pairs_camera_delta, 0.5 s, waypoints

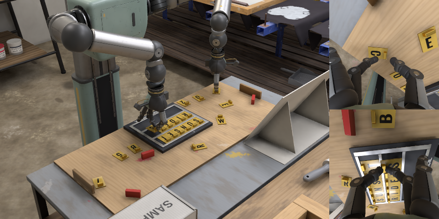R -31 63 1682, 1 85 52, -66 -39 65, 3, tips 0 -11 144, 23 84 143, 0 9 146, -23 81 144. L 241 -112 1999, 4 83 56, -15 56 -81, 27, tips 0 23 145, 23 -102 130, 0 -21 147, -23 -100 132. Base. Camera 987, -3 -86 -51

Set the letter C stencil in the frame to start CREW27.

R: position x=+1 y=+6 z=+9 rotation rx=+0.2 ry=-0.7 rz=-0.6 grip=-3 thumb thumb_x=+0 thumb_y=+18 thumb_z=-9 index index_x=+0 index_y=+5 index_z=-4 middle middle_x=+0 middle_y=-28 middle_z=-17 ring ring_x=+0 ring_y=+0 ring_z=+0 | L: position x=+0 y=+0 z=-1 grip=-1 thumb thumb_x=+0 thumb_y=+0 thumb_z=+0 index index_x=+0 index_y=+0 index_z=+0 middle middle_x=+0 middle_y=+1 middle_z=+0 ring ring_x=+0 ring_y=-3 ring_z=-3 | base forward=+0 left=+0 turn_left=+0.0
